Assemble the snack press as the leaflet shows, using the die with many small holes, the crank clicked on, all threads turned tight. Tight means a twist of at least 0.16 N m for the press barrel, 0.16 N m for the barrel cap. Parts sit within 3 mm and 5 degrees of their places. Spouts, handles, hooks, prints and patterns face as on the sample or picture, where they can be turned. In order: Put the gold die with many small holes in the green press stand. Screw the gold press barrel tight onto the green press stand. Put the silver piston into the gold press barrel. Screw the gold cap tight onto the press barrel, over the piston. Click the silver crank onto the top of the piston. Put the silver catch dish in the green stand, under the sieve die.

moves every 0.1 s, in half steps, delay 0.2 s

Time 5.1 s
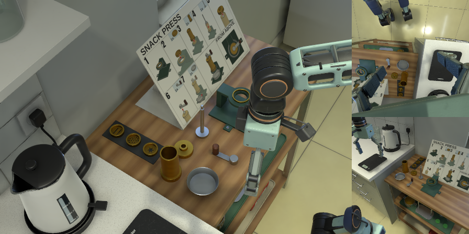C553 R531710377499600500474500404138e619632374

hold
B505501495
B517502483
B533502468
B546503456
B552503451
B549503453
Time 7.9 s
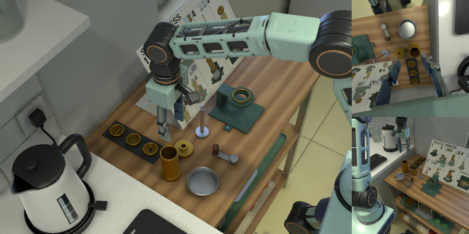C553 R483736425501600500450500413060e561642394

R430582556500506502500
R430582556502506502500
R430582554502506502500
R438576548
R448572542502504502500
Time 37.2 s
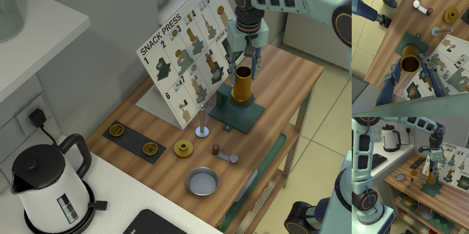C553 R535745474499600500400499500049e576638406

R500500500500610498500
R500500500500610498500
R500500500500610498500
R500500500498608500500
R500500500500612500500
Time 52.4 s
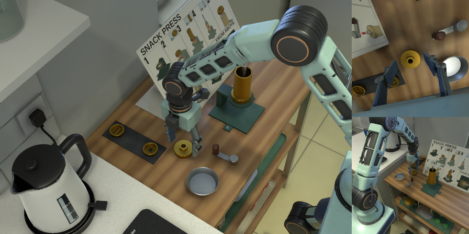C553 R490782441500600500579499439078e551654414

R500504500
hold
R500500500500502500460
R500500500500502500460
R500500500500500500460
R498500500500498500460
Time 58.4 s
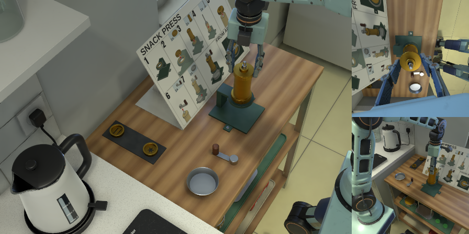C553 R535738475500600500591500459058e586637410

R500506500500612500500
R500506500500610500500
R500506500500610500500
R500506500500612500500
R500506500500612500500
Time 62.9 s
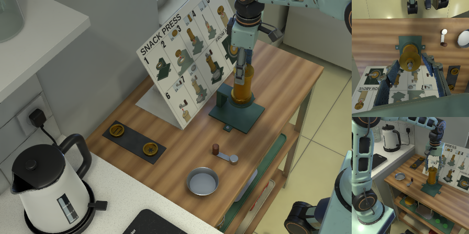C553 R535739474500600500474500403068e583637408

R500500500500388500500
R500500500500388500500
R500500500500388500500
R500500500500390500500
R500500500500390500500
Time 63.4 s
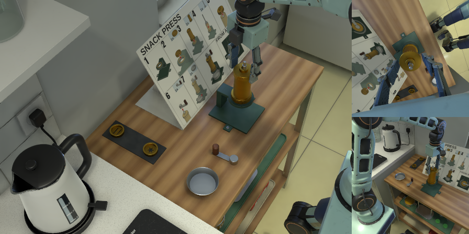C553 R535739474500600500570500429068e585637410

R500500500500392502500
R500500500500406502500
R500500500500428500460
R500500500500486500460
R500500500500546500460
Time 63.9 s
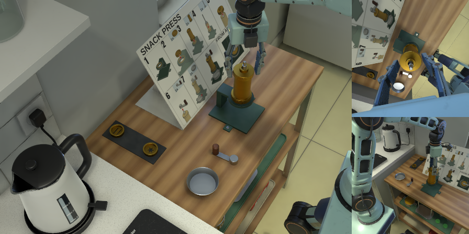C553 R535739474500600500599500516068e587637411

R500500500500586500460
R498500500500606500490
R498500500500612500490
R498500500500610500490
R498500500500610500500
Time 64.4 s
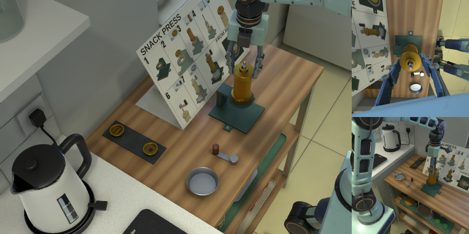C553 R535739474500600500591500458057e586637410

R498500500500610498500
R498500500500608498500
R498500500500610500500
R498500500500612500500
R498500500500610500500
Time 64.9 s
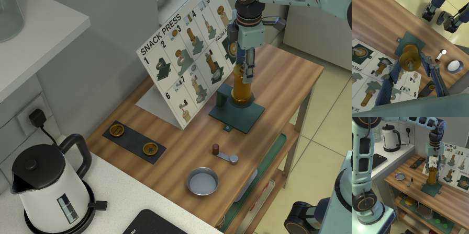C553 R535739474500600500510500401057e584637409

R498500500500608500500
R498500500500610500500
R498500500500610500500
R498500500500610500500
R498500500500610500500
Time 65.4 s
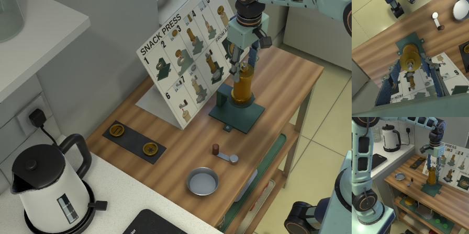C553 R535739474500600500413500450057e581637407

R498500500500610498500
R498500500500610498500
R498500500500608500500
R498500500500610498500
R498500500500612498500
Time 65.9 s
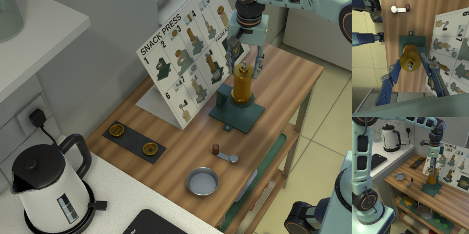C553 R535739474500600500408499540057e579637406

R498500500500610500500
R498500500500610500500
R498500500500610500500
R498500500500606500500
R498500500500596500500
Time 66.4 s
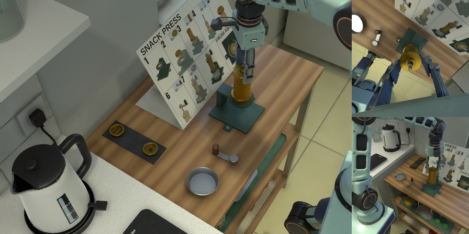C553 R535739474500600500499500600057e576637403

R498500500500578500500
R498500500500544500500
R498500500500514500500
hold
hold
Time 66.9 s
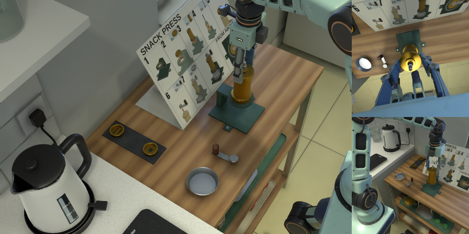C553 R535739474500600500553500585057e574638402

R500500500500468500510
R500500500500434500500
R500500500498410500500
R500500500498396500500
R502500500500392500500
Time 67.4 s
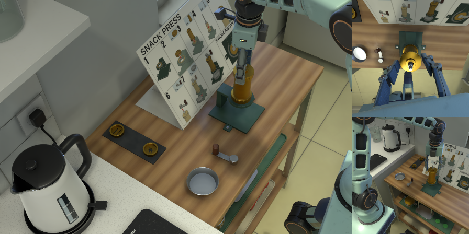C553 R535739474500600500523500597068e575638403

R500500500500392502500
R500500500500390502500
R500500500500390500500
R500500498500390500500
R500500500500392500500
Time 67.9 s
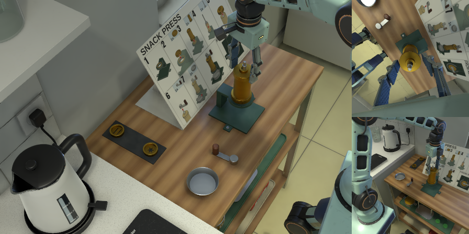C553 R535739474500600500429500570067e578637405

R502500500500392500500
R500500500500390500500
R500500500500390500500
R500500500498390500500
R500500500498390500500
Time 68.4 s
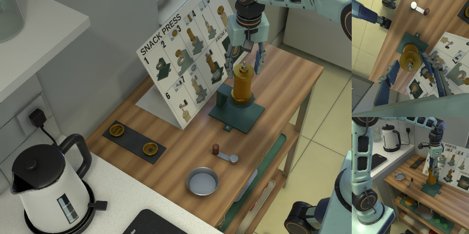C553 R535739474500600501404500474067e581637406

R500500500500390500500
R500500500500390502500
R500500500500392502500
R500500500500390500500
R500500500500388500500
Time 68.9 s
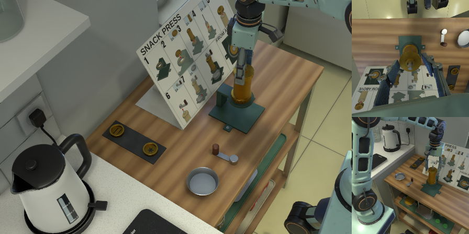C553 R535739474500600500473500404067e583637408

R500500500500390500500
R500500500500390500500
R500500500500388500500
R500500500500390500500
R500500500500392500500
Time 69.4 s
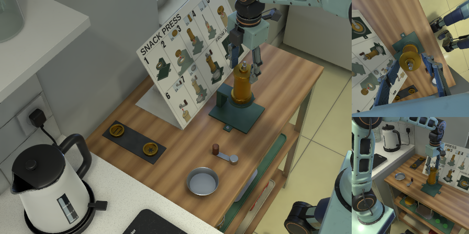C553 R535739474500600500571500429067e585637410

R500500500500394500500
R500500500500406500500
R500500500500428502460
R500500500500486500460
R500500500500548500460
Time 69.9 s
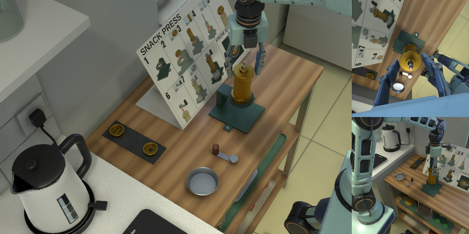C553 R535739474500600500599500516067e587637411

R498502500500586500460
R500502500500602500490
R500502500500608500490
R500502500500610500490
R500502500500610500500
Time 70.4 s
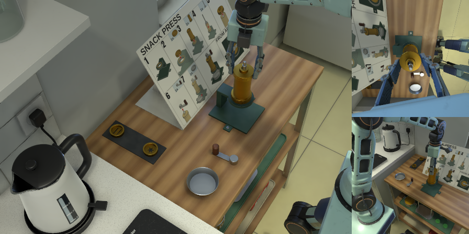C553 R535739474500600500591500459058e586637411

R500502500500610500500
R500502500500610500500
R500502500500612500500
R500502500500608500500
R500502500500610498500
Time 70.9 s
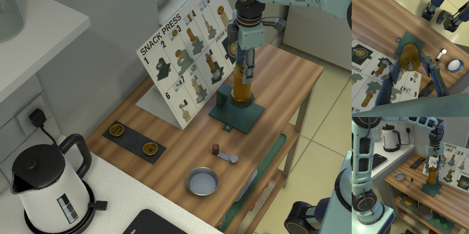C553 R535739474500600500499500400058e583637409

R500502500500610498500
R500502500500610500500
R500500498500610500500
R500500498500610500500
R500500498500610498500
